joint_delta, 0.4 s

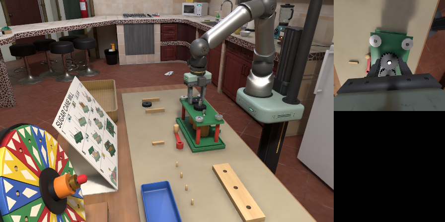R joints -50 29 -30 96 16 60 94, 507 241 158, 0 -1 -100, -98 -18 0, 49. Torso joints 506. Base. Camera 854 1173 592, -20 -87 -45, -98 22 1

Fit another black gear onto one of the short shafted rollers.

R501504502502502494499490 B500500500
